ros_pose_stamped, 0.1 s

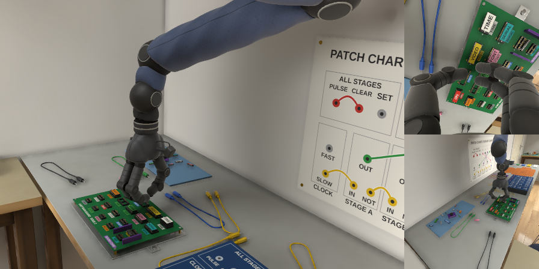R 509 -332 53, 0 0 -100, -91 42 0, 13, tips 0 -19 158, 15 17 160, -15 17 160. Camera -346 -635 507, 94 18 -30, 20 -98 4
pose: {position: {x: 0.5086, y: -0.3324, z: 0.0526}, orientation: {x: 0.539, y: -0.842, z: 0.001, w: 0.002}}
gripper: {position: 0.0131}
thumb: {thumb_x: 0.0000, thumb_y: -0.0188, thumb_z: 0.1585}
index: {index_x: 0.0152, index_y: 0.0166, index_z: 0.1598}
middle: {middle_x: -0.0152, middle_y: 0.0170, middle_z: 0.1601}

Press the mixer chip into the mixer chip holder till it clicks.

pose: {position: {x: 0.5669, y: -0.3273, z: 0.0545}, orientation: {x: 0.603, y: -0.798, z: 0.004, w: -0.002}}
thumb: {thumb_x: 0.0000, thumb_y: -0.0187, thumb_z: 0.1585}
index: {index_x: 0.0152, index_y: 0.0165, index_z: 0.1599}
middle: {middle_x: -0.0152, middle_y: 0.0171, middle_z: 0.1600}
